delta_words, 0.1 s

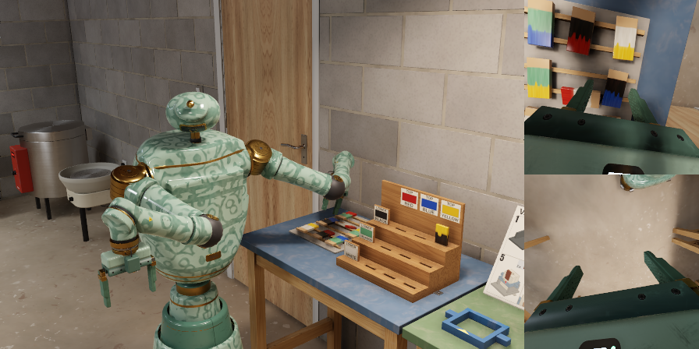R -350 668 1225, 0 100 0, 80 0 60, 110. L 262 802 2150, -28 94 -19, -53 1 85, 63. Base. Camera 1663, -1 29 96, 100 3 0

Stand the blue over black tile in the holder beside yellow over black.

R near 1 tipaway 0 L right 1 down 15 away 13 tipleft 2 B500500500
